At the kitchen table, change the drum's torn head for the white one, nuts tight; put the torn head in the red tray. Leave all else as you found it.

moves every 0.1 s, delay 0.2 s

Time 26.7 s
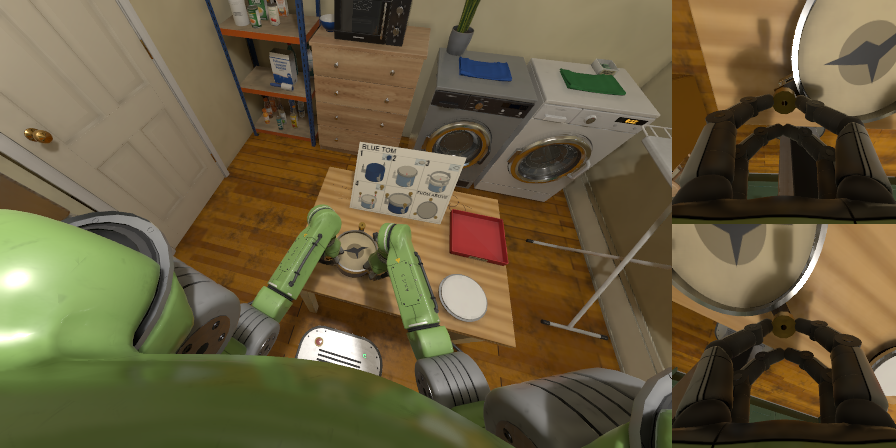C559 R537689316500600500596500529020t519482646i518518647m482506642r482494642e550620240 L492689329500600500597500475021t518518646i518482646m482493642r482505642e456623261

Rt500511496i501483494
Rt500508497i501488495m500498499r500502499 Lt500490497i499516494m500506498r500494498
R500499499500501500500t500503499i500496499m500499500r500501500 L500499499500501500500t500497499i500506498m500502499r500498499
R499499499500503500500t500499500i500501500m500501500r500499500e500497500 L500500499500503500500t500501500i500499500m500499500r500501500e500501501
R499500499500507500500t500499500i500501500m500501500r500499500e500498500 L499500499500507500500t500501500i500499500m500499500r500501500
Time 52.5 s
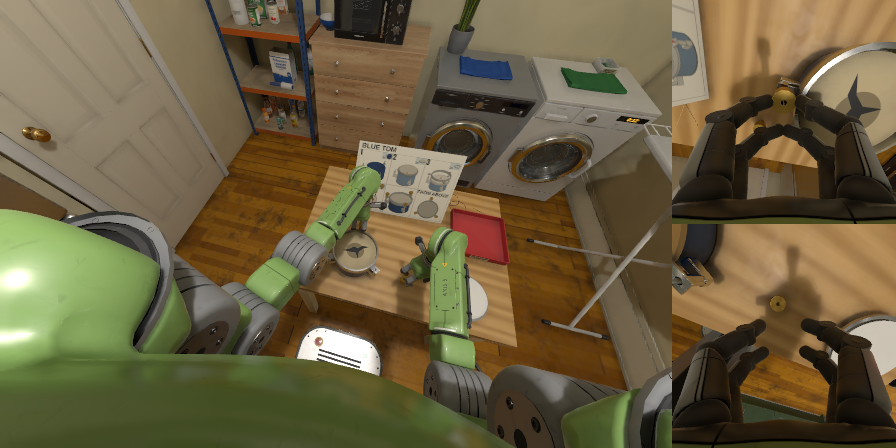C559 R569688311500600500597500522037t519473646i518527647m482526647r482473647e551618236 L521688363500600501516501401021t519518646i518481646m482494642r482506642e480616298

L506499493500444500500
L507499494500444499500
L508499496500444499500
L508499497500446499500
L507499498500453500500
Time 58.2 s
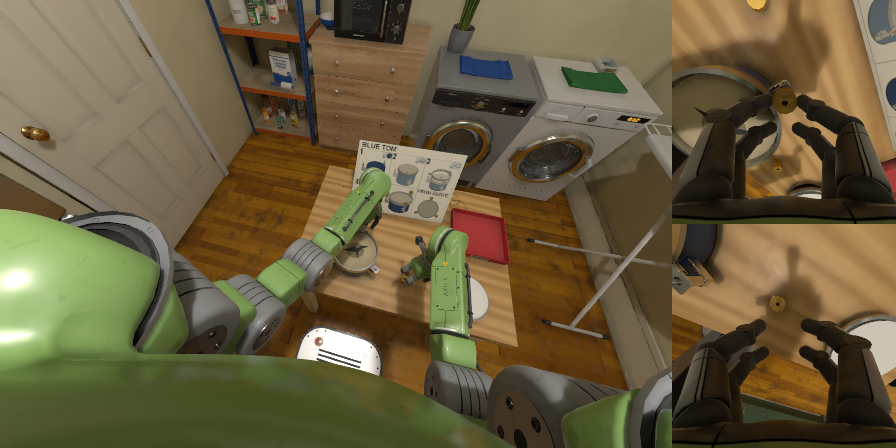C559 R569687311500600500597500522037t519473646i518527647m482526647r482473647e551617236 L529687361501600500568499574022t519520647i518481647m482485646r482517646e483622299

L501499507500445499500m500509496r500490496
L500499507500445499500r500493497
L498499507500444500500
L496499507500444500500
L495499506500444500500
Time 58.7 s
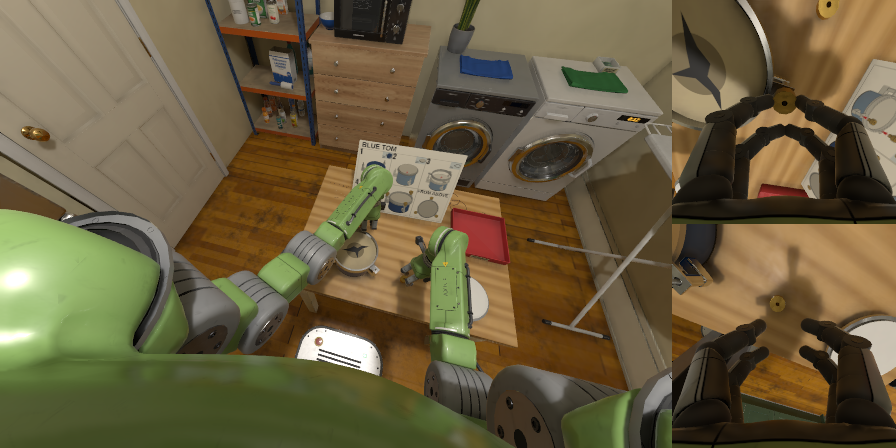C559 R569687311500600500597500522037t519473646i518527647m482526647r482473647e551617236 L530687365501600501480499598020t519518646i518482646m482496642r482508642e485618302

L493499505500445500500
L492499503501445500500
L491499502501444500500
L491499500500444499500
L491499499500444499500
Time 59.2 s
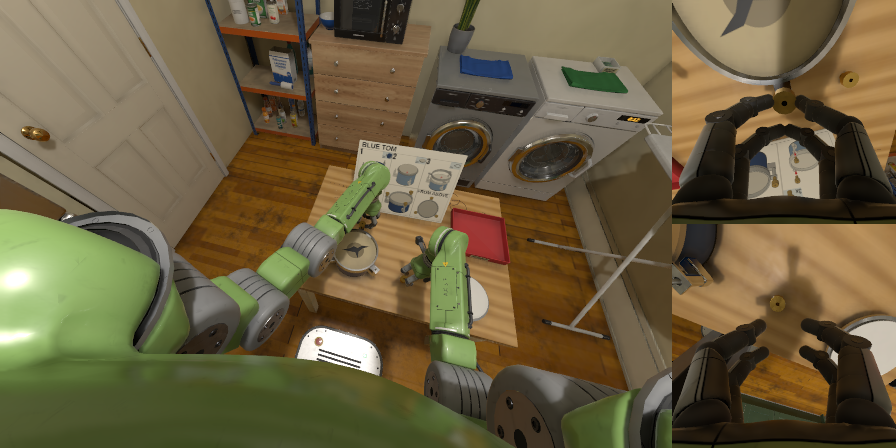C559 R569687311500600500597500522037t519473646i518527647m482526647r482473647e551617236 L527687368499600501406499535020t518518646i518482646m482496642r482508642e485614303

L491499497500445500500
L492499495500445500500
L493499494500444500500
L494499493500444500500
L495499492500445499500
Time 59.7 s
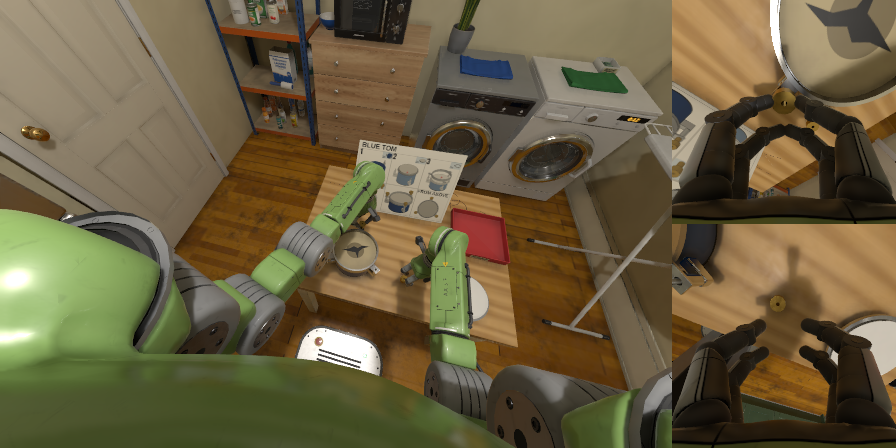C559 R569687311500600500597500522037t519473646i518527647m482526647r482473647e551617236 L523687367499600501422500438020t518518646i518482646m482496642r482508642e482612302

L497499491500445499500
L499499491500445500500
L500499490500444500500
L502499491500444500500
L503499492500444500500
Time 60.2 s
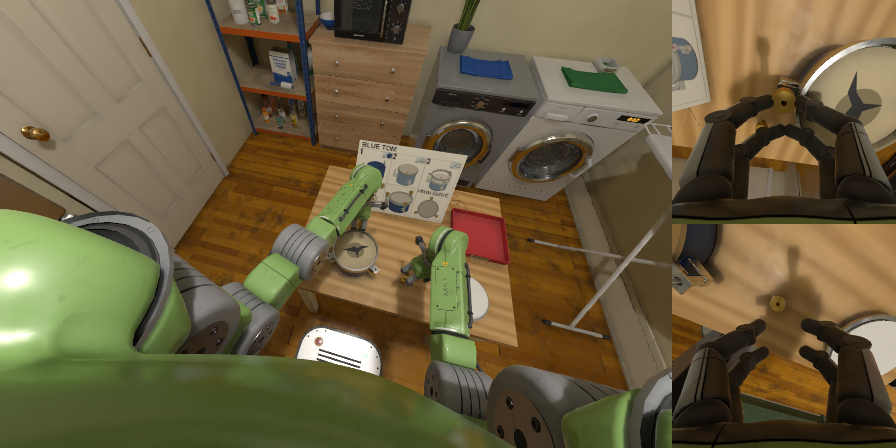C559 R569687311500600500597500522037t519473646i518527647m482526647r482473647e551617236 L522687363499600500512500401020t518518646i518481646m482496642r482508642e481609299

L505499493500445500500
L505499494500446499500
L505499495500453499500
L504499497500463500500
L502499498500480500500
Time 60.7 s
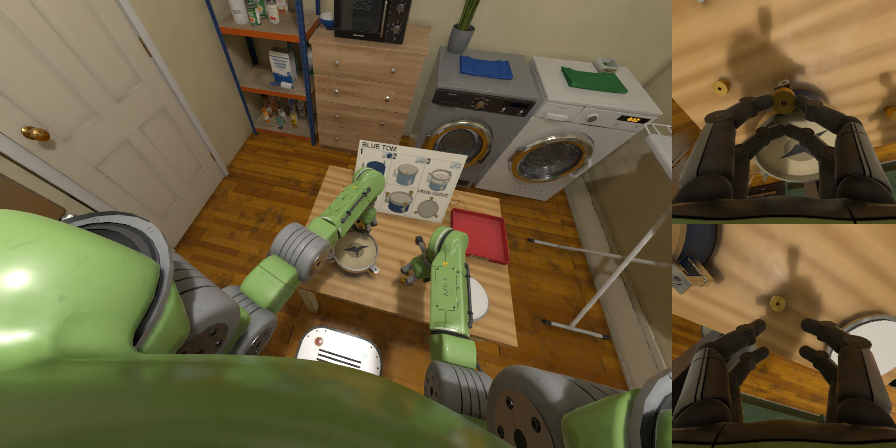C559 R569687311500600500597500522037t519473646i518527647m482526647r482473647e551617236 L524687360500600499590499457020t519518646i518481646m482496642r482508642e482605298

L500499499500493500500
hold
hold
L499499499500501500500t500489496i499515495m500505498r500495498
L499499499500503500500t500496499i500505499m500502500r500498500e499504499
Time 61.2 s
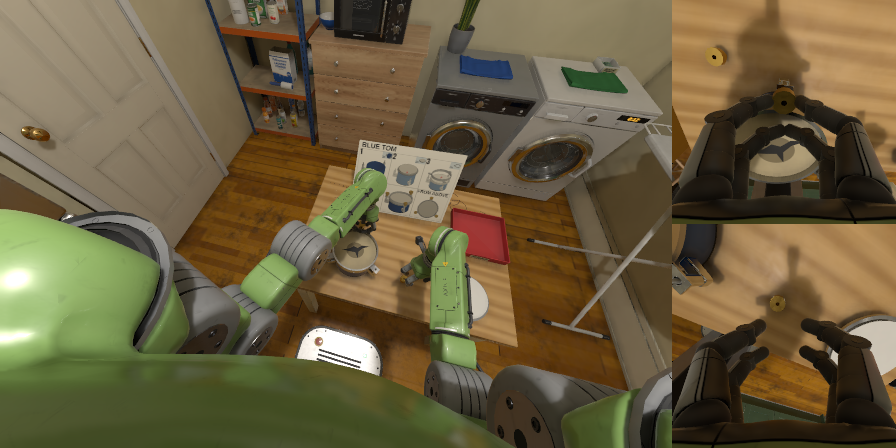C559 R569687311500600500597500522037t519473646i518527647m482526647r482473647e551617236 L525687360500600499598500481020t519518646i518481646m482496642r482508642e482605299

L498499499501507500500t500501500i500499500m500499500r500501500
L497500499501513500500t500501500i500499500m500499500r500501500
L495500500500525500500t500502500i500498500m500498500r500502500
L494500502500536500500t500502500i500498500m500498500r500502500
L494499504500547500500t500505500i500495500m500492501r500508501
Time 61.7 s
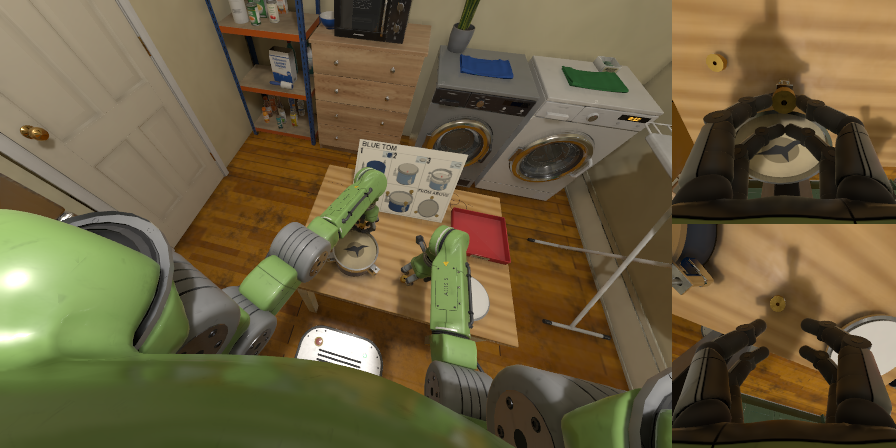C559 R569686311500600500597500522037t519473646i518527647m482526647r482473647e551617236 L524686360500600500594500467024t519520647i518479647m482494642r482509643e481606298

L494499505500554500500t500506500i500495500m500486503r500511503
L494499507500557500500t500503500m500486503r500511503
L495500508500558500500i500499500m500489503r500508503
L498499508501559500500i500501500r500505501
L501499508501559500500m500496501r500503501
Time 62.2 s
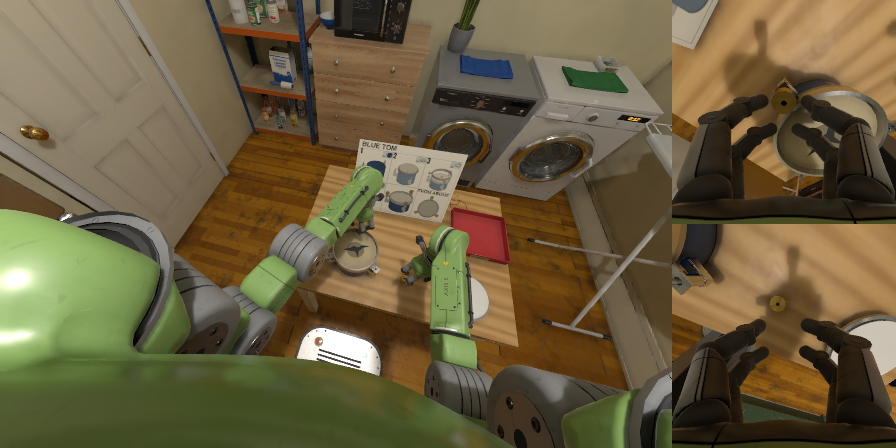C559 R569686311500600500597500522037t519473646i518527647m482526647r482473647e551617236 L522686363500600500530500405036t519526647i518474647m482480645r482520645e481609300

L502499507500559500500r500502500
L504499507500558500500
L505499506501558500500r500501500
L506499504501558500500
L507499503500558500500
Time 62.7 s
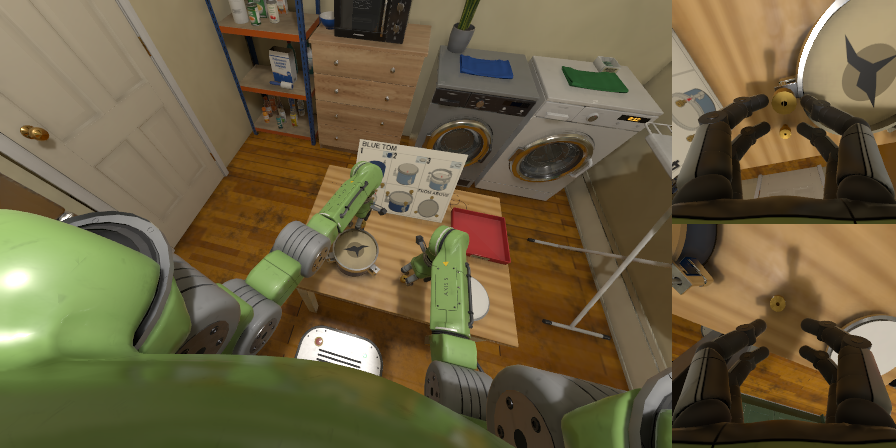C559 R569686311500600500597500522037t519473646i518527647m482526647r482473647e551617236 L523686367500600500431500428034t519525647i518475647m482475646r482524646e482611303

L508499501500558500500
L508499499500558500500
L508499497501558500500
L507500495501558500500
L506500494500559500500
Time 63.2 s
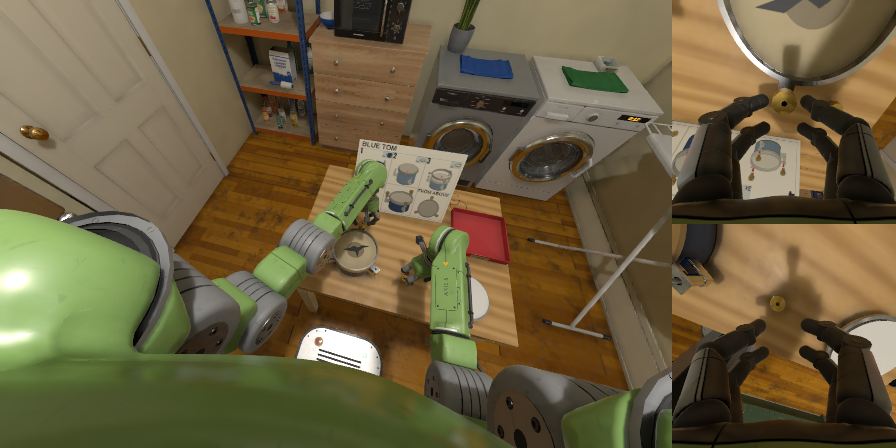C559 R569686311500600500597500522037t519473646i518527647m482526647r482473647e551617236 L527686368500600500404500526034t519525647i518475647m482475646r482525646e485613304

L505499493500558501500
L504499492500558500500
L502500490500558500500
L500499490500558500500
L498499490501559500500
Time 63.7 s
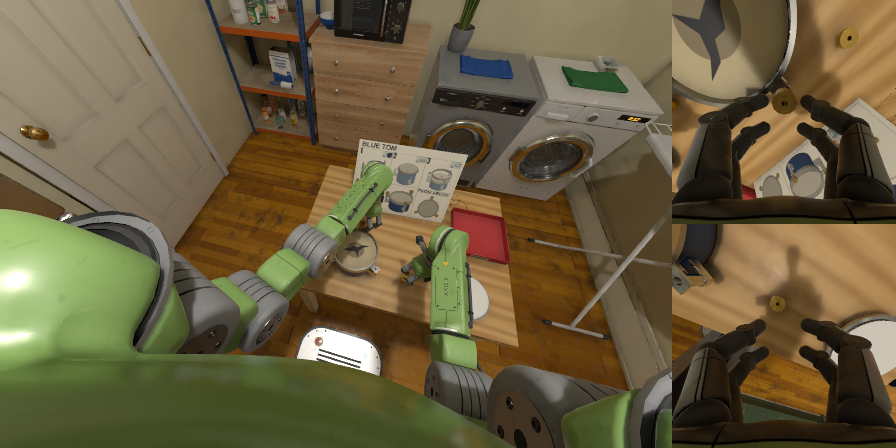C559 R569686311500600500597500522037t519473646i518527647m482526647r482473647e551617236 L530686365500600500477500597034t519525647i518475647m482475646r482525646e485616302

L496499491501557500500
L495500492500549501500
L496500495500537501500
L498500497500521500500
hold
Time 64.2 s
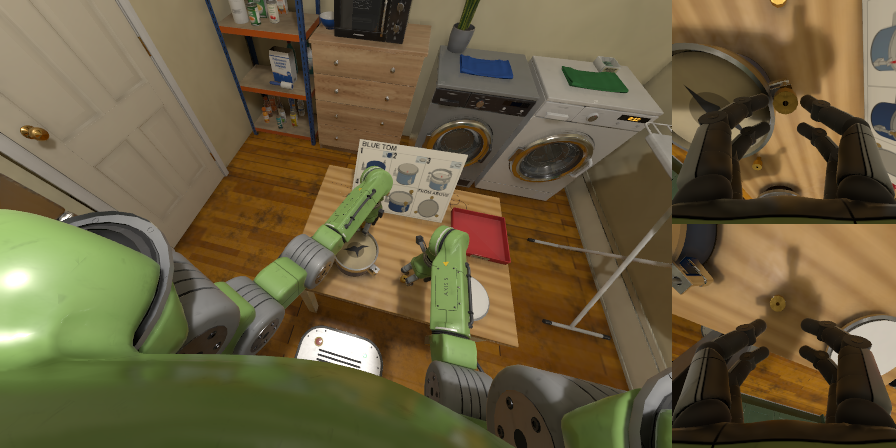C559 R569686311500600500597500522037t519473646i518527647m482526647r482473647e551617237 L529686361500600501568500573034t519525647i518475647m482475646r482525646e483620298

hold
hold
L499499500t500494500i500505500m500505500r500495500
L499498500500499500500
Lt500494500i500505500
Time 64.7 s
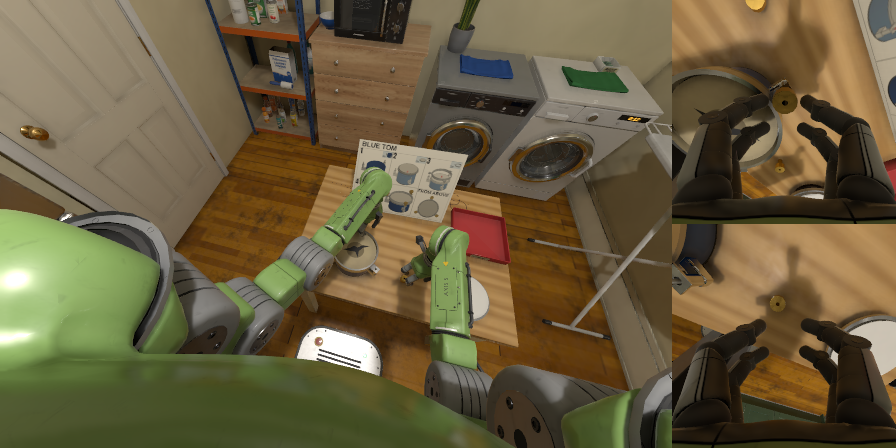C559 R569686311500600500597500522037t519473646i518527647m482526647r482473647e551617236 L529686361500600501576499565032t519524647i518476647m482476646r482524646e483620298

L500499500500499500500t500499500i500505500m500505500r500495500
L499500499500499500500t500498499i500501500m500501500r500499500
L499499499500496500500t500493498i500508498m500507498r500493498
L501499501500485500500t500488496i500515494m500513495r500487495
L502499503500472500500t500484494i500519492m500518493r500482493
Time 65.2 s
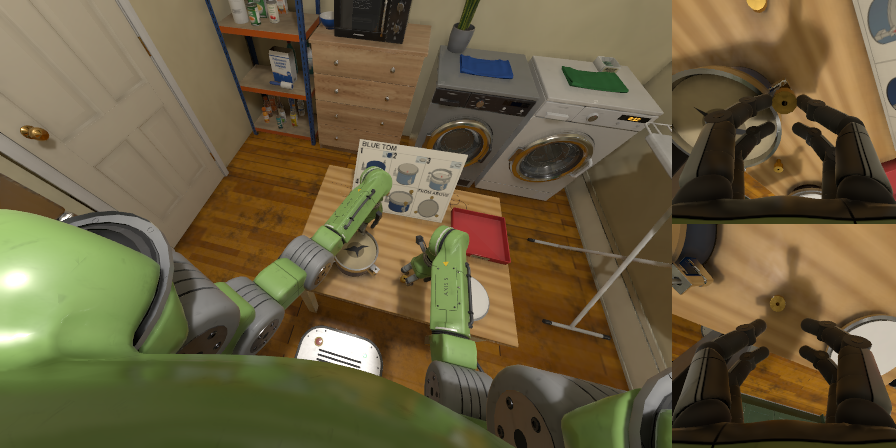C559 R569686311500600500597500522037t519473646i518527647m482526647r482473647e551617236 L529686361500600500574500567023t519520647i518481647m482482646r482518646e483620298

L502499505500459500500i500519492m500513494r500487494
L502499506500449500500t500484494i500521492m500508497r500492497
L501499507500445500500
L499499508500445500500
L497499508500445500500
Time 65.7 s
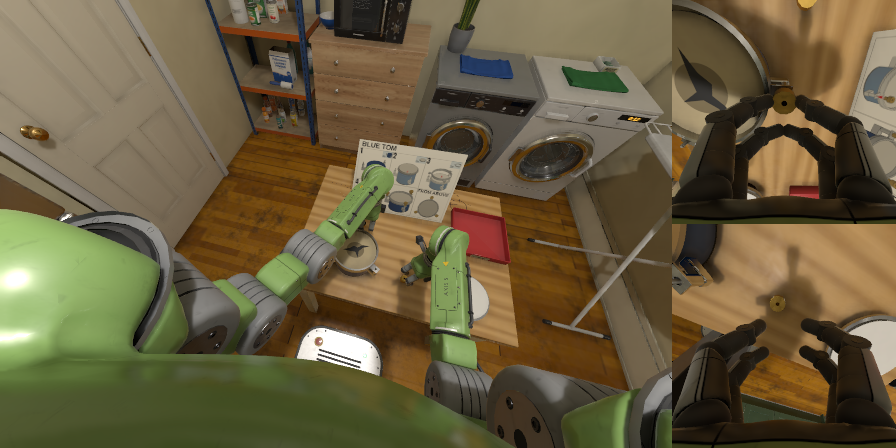C559 R569686311500600500597500522037t519473646i518527647m482526647r482473647e551617236 L530686364500600500507500600020t519518647i518482646m482494642r482506642e485616301

L496499507501444500500
L494499506501444500500
L493499505500445500500t500486495i500520492m500505498r500495498
L492499504500445500500t500487495i500519493
L491499502500444500500m500504498r500496498
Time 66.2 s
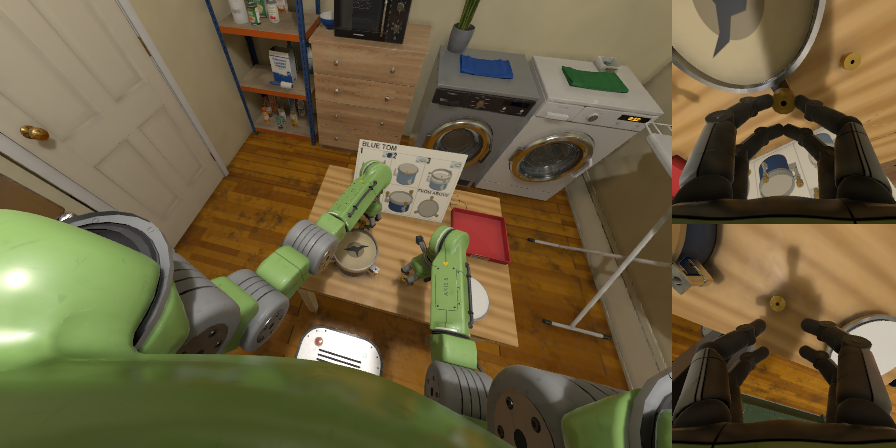C559 R569686311500600500597500522037t519473646i518527647m482526647r482473647e551617236 L528686368500600500419500558020t519518647i518481647m482494642r482506642e486612305

L491499501500444500500t500488495i500518493
L491499499500445500500t500488496i500517494m500503499r500497499
L491499497500445500500
L491499496500445500500
L492499494500444500500m500503499r500497499e495499495
